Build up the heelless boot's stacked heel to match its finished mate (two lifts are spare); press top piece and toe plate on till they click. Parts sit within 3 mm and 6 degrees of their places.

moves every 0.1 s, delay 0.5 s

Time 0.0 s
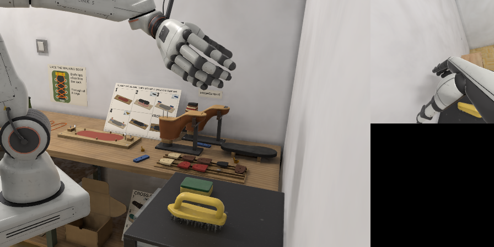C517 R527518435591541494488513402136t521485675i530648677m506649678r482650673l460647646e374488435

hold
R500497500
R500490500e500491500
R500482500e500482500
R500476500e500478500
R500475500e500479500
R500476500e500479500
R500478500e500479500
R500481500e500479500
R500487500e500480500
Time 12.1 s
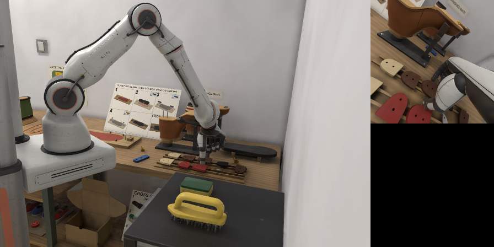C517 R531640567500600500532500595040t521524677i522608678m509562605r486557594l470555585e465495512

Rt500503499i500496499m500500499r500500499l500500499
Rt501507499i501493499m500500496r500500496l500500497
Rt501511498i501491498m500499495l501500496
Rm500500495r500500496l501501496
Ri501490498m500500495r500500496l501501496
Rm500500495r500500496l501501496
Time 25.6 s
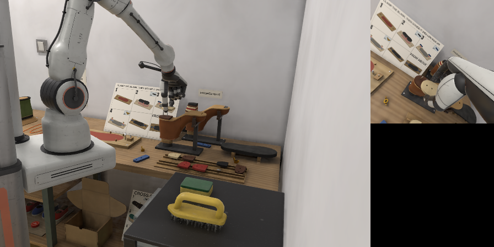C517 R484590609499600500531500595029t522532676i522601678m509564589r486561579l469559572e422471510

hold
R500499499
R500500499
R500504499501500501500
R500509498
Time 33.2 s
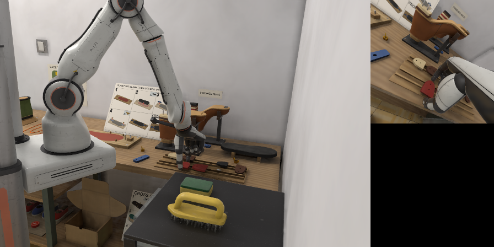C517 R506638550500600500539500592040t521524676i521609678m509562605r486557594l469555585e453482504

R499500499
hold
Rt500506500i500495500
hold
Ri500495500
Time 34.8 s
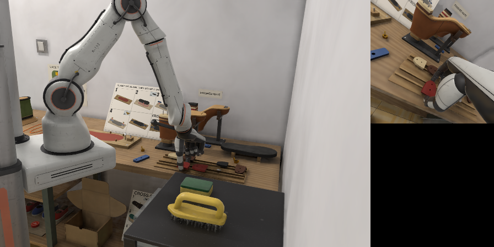C517 R507640551500600500539500592032t522530676i522604678m509561601r486557590l470556581e455484505

R498490502
R496483506500498500500t501510499m500501497r499501497l500501497
R494477512500493500500
R492472518500486500500m500502498r500502498
R490468524500479500500
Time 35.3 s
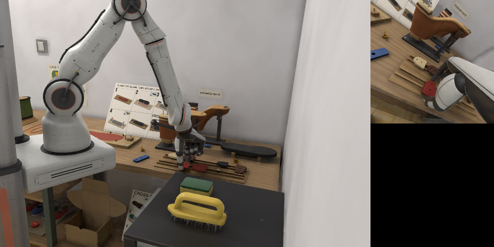C517 R507640551500600500539500592032t521530676i522604678m509562594r486558584l470558576e455484505

R488466528500473501500
R485464531500470501500
R484463533500469501500
R483463534500468502500
R482465535500468502500
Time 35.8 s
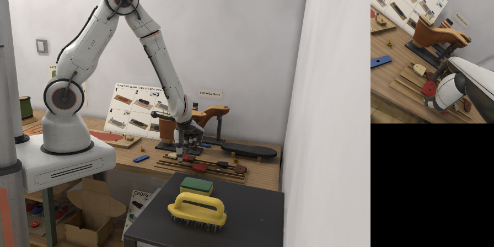C517 R504629558501600500525500597033t521530677i522604678m509564590r486560580l469559573e446479505

R482467536500469502500
R482468538500469502500
R482470540500469502500
R482474541500469502500
R482479543500469502500
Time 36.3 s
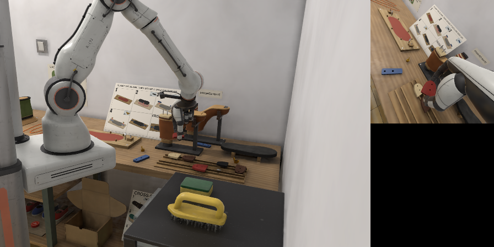C517 R497611574502600500474500597033t521530677i522604678m509564589r486560580l469559572e442477508

R484484543500471502500
R487490538500476502500
R490494531500483502500
R493497522500491501500
R496499513500496500500
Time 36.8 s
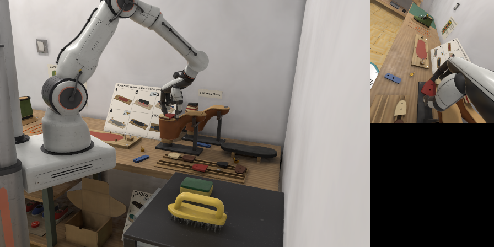C517 R488595595501600500425501566033t521530677i522604678m509564589r486560580l469559572e444483520

R498500505
R500500500
hold
hold
hold
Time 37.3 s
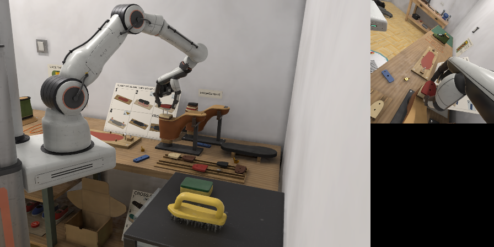C517 R482589615499600499405499532033t521530677i522604678m509564589r486560580l469559572e449495537

hold
hold
R501498499
hold
R500499498
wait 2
R499503499
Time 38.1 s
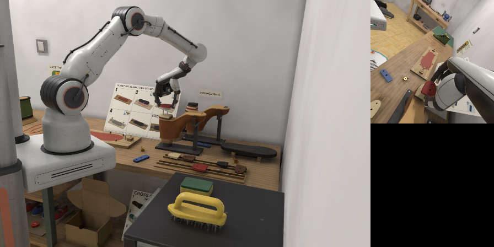C517 R482590616499600500405499531033t521530677i522604678m509564589r486560580l469559572e449496538

R499508498
R499510498
R499508498
R499507499
R499507499
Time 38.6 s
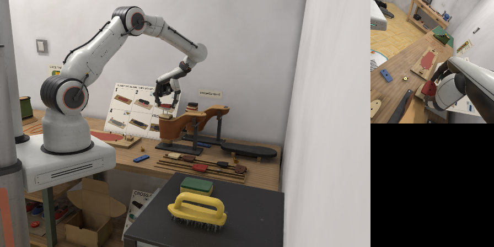C517 R482590616499600500405499531033t521530677i522604678m509564589r486560580l469559572e449496538

hold
R500501498
hold
R500499499
hold
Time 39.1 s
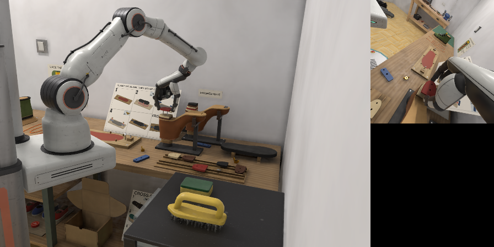C517 R481595616499600500405499531033t521530677i522604678m509564589r486560580l469559572e450497538

R500504499
R500509499
R499511499
R499508499t501508499i501492499r500501499
R500504499500500500500t500504500i500497500
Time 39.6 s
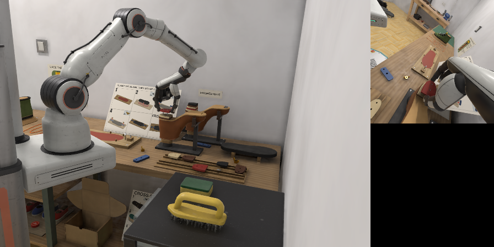C517 R481596615499600500405499531033t521530677i522604678m509564589r486560580l469559572e450497538

R500501499t500499500i500501500r500499500
Rt500499500i500501500r500499500
Rt500498500i500502500
Rt500498500i500502500
Rt500496500i500504500
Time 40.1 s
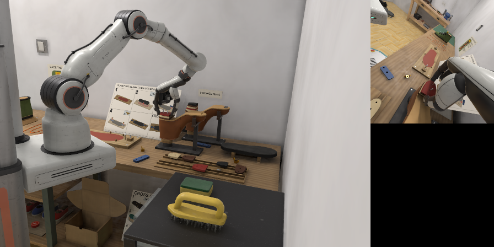C517 R481600616499600499405499531033t521529677i522604678m509564589r486561579l469559572e450499540

Ri500504500
Rt500497500i500502500m500499502r500500502l500499502
Rm500499508r500499502
Ri500499500m500497511r500498508l501497507
Rm500498511r500499506l501498505
Rm500500508r500499504l501497505
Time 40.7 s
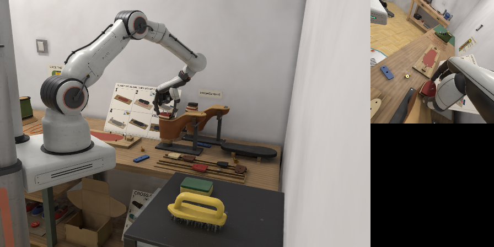C517 R481601616499600499405499531040t521526677i521609678m509564589r486560580l469559572e451499540

Rr500500503l501498504
Rm500501503
Rr500500503
R500494497r499500503l500500502
R500488494500501500500t500503500i500498500r499499504l500501503
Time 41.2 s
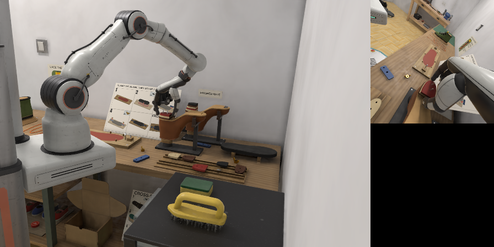C517 R481601616499600499405499531040t521524677i521609678m509561600r486558586l469556578e451499540

R500484485500507500500l500501502
R500485474500515500500t500507499i500494499m500500498r500500501l501501500
R501492464500523500500t500503500i500497500m499500500r500500501l501500500
R502500458501529500500t500504500i500496500r500501500
R504508456501533500500t500499500i500500501m500500501r500500501
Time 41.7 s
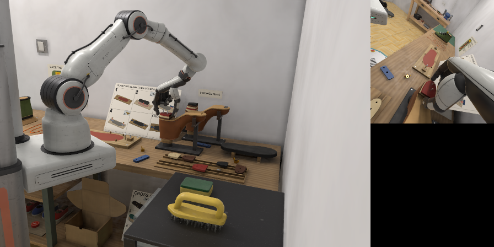C517 R481599615499600499405499531041t521524677i521609678m509562605r486558591l470554583e450497539

R506514458500533500500
R509521461500533500500
R511526465500533499500
R513530471500533498500i500500499
R515533476500534498500
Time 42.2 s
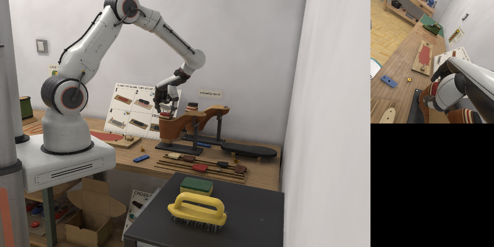C517 R482596599499600500424499565032t521530677i522604678m508562605r486557593l470555584e442481520

R517534482500532499500
R516533488500528498500
R514530492500525498500
R511525495499520498500
R508520497499514498500
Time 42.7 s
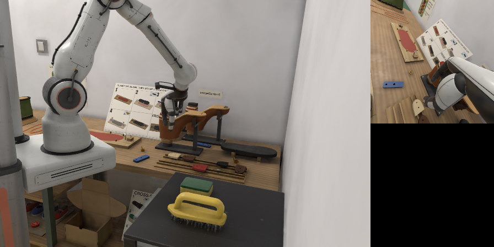C517 R488610580499600500479499598034t521528676i522605678m509562605r486557594l470555585e437475508

R505516499500508498500
R503510500500503498500
hold
hold
hold
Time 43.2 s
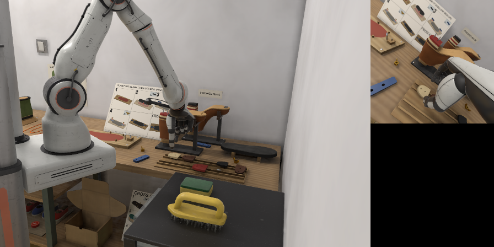C517 R495626574498600500527501596034t521528676i522605678m509562605r486557594l470555585e442478511

hold
hold
hold
R499499501
hold
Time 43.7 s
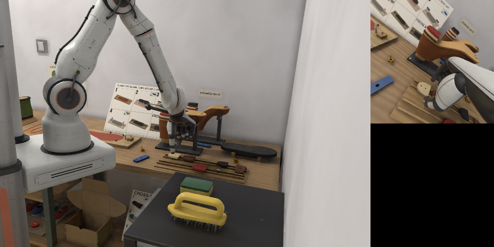C517 R496630574499600499532501595034t521528676i522605678m509562605r486557594l470555585e443479512

hold
R500500499
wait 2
R498503502
R497508504
R497513504
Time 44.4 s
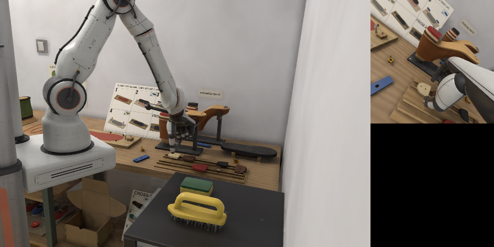C517 R496630574500600499532501595034t521528676i522605678m509562605r486557594l470555585e443479512

R498515502
R499514500
R500511500501501499500
R500509499
R499508499
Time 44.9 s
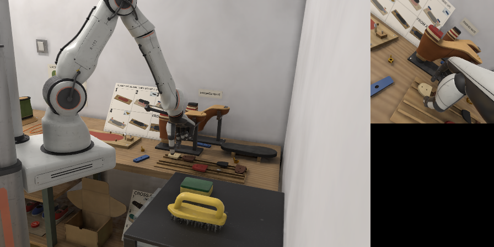C517 R496633576500600499532501595034t521528676i522605678m509562605r486557594l470555585e444480514

hold
R500501499
R500499499
Rt500503500i500499500
Rt500505500i500496500
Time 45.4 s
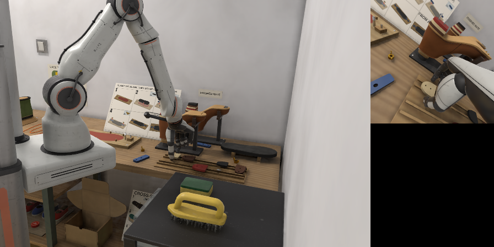C517 R496640576500600500532500595034t521528676i522605678m509562605r486557594l470555585e449484517

hold
Rt500504500i500496500
Rt500504500i500496500
hold
Rt500504500i500496500
Rt500501500i500499500
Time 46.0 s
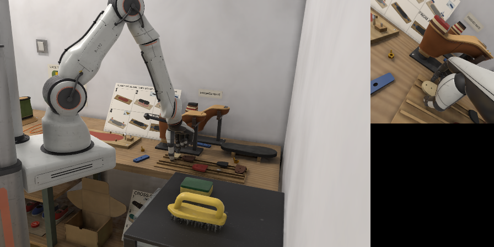C517 R496641576500600500532500595029t521532676i522602678m509562605r486557594l470555585e450485518

Rt500505499i500495499m500500498r500500497l500501498
Rt501509498i501492498m500499495r500500496l501500496
Ri501491498r500500496l501501496
Rt501510498i501491498m500500495r500500496l501501496
Rt500509498m500500495r500500496l501501496
Rr500501496
Rm500500496r500501496l500501497
R499498499m500500496r500501496l500501497
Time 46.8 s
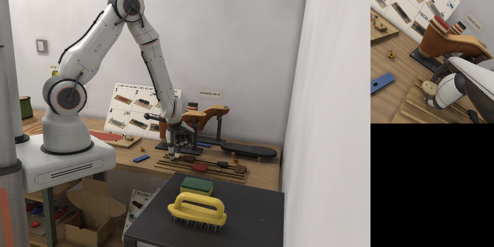C517 R496641576500600500532500595024t522535676i522599678m509562602r486557591l470555582e450485518

R499493500
R499487500m500500496r500501496l500501497
R497479502
R494472504m500501497r499502498l500501498
R490464508
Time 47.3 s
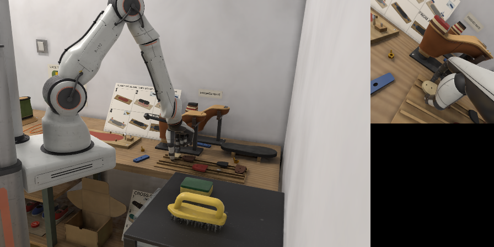C517 R496641576500600500532500595023t521536676i522599678m509562595r486558585l470557577e450485518

R486459511m500502499r499502499l500501499
R483456514
R484456516
R486454519
R490456521
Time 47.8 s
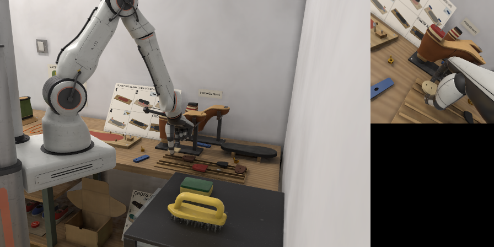C517 R494630578501600500532500595024t521536676i522599678m509562590r486559580l469559573e440478513

R495457525500499502500
R499461530
R499469536
R496479539501500501500
R494489537
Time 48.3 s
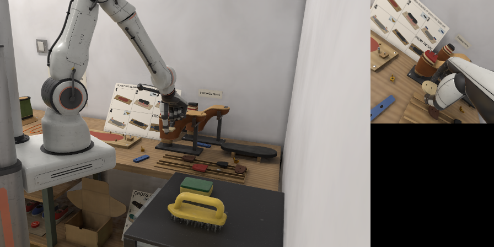C517 R486606587501600501533499595024t521536676i522599678m509564589r486560580l469559572e423470504

R493495530
R493498521
R495499514
hold
R499499501
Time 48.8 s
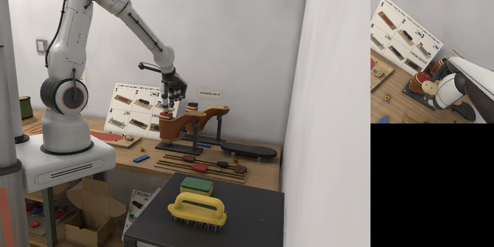C517 R485590606499600501532500595024t521536676i522599678m509564589r486560580l469559572e422471508

hold
hold
hold
hold
R500499498
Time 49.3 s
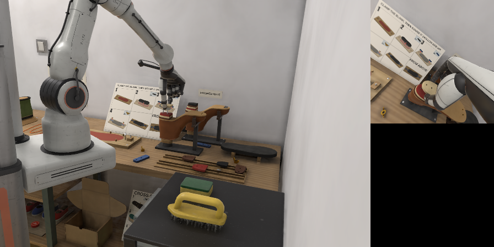C517 R483590615499600501532499595024t521536676i522599678m509564589r486560580l469559572e423472512

R500499497
hold
hold
hold
R500504499500501500500
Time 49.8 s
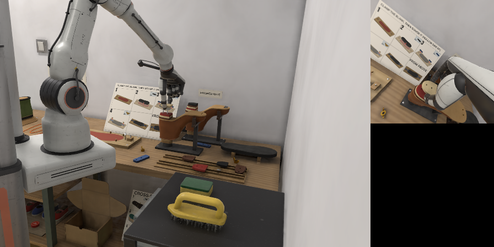C517 R483590615499600501532499595024t521536676i522599678m509564589r486560580l469559572e423472512

R500508499
R499510499
R499508499
R499507499
R500506499
R500503499
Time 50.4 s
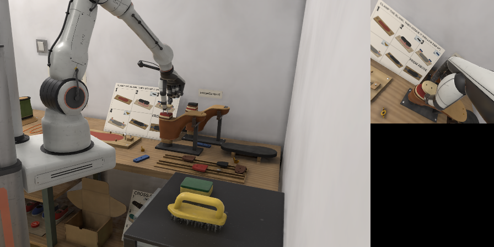C517 R483592615499600501533499595024t521536676i522599678m509564589r486560580l469559572e424472512

hold
hold
R499503498
R499506498
R499507498t502509499r500501499
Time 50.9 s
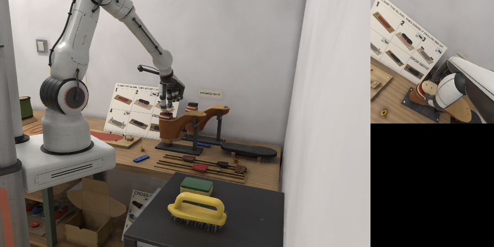C517 R483596615499600501533499595024t521536676i522599678m509564589r486560580l469559572e425473514

R499505499t501507499i500493499
Rt500502500i500498500r500501500
Rt500499500i500501500r500499500
R500501498i501501500
Rt500498500i500502500
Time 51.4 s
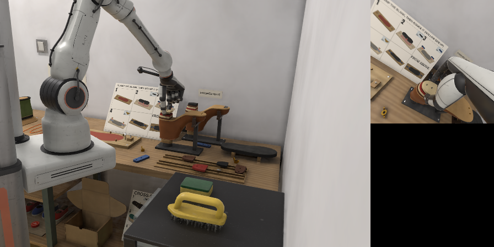C517 R483598615499600501533499595024t521536676i522599678m509564589r486560580l469559572e426474515

Rt500498500i500502500
Rt500498500i500502500
hold
hold
Rt500498500m500499504r500499502l500499502
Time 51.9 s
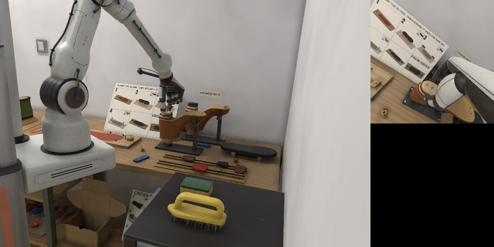C517 R483599614499600501533499595027t521534677i522601678m509564589r486560580l469559572e426474515

Rm500498509r500499505l501496504
Rt500498500m500497511r500499505l500499506
Rt500498500m500499510r500498509l501499504
Rm500500507l501499508
Ri499501500r500499506
Rr500500501l500500502
Rt500495501i499507502
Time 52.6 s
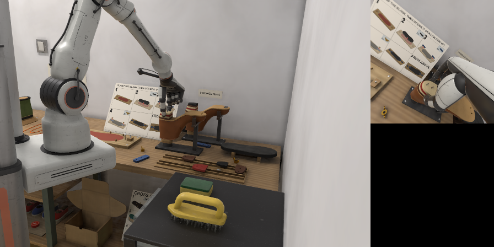C517 R483599614499600501533499595030t521531677i522603678m509562596r486559583l469557575e426474515

Rt500482503i500517503m499500501r499500500
Rt500467501i500533501r500500502l501500500
Rt501463498i501533498r500500503l501500502
Rt501472496i501526495r500500503
Rl500500502
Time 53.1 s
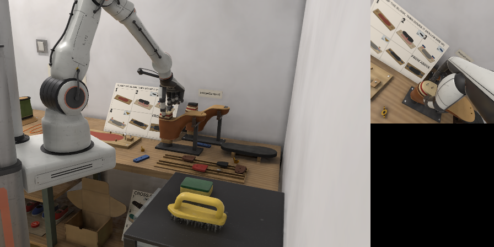C517 R483599614499600501533499595032t521529677i521604678m509561604r486557591l469556582e426474515

Rl500499502
hold
Rl501499501
hold
hold
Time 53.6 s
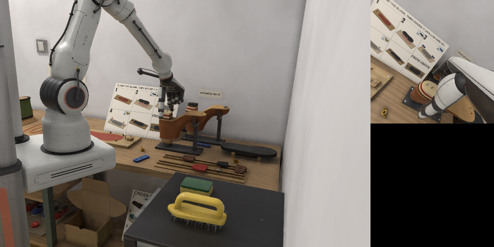C517 R483599614499600501533499595095t522487676i522645677m508561605r486557593l470556583e426474515

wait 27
R504496497t500505501i500487502
R510492494500501500500t500511501i500482502
R517487491500503500500t499512501i499483501
R522484488500505500500t499513500i499487500
R528482484500510500500t500512500i500487500
R535480480500515500500t500513500i500487500
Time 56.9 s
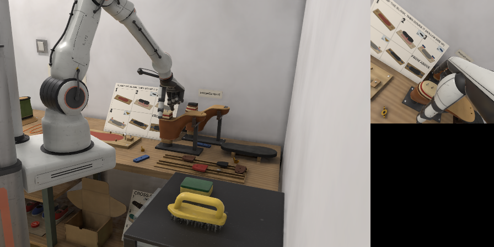C517 R483599614499600501533499595097t522485675i522645677m508561605r486557594l470555585e426474515

R537481476500519500500t500513500i500487496
R538484474500521500500t500512500i500488488
R538489473499522499500t500511499i501488481
R539493471499522499500t500510495i501494488
R537499469499522499500t500510488i501496491
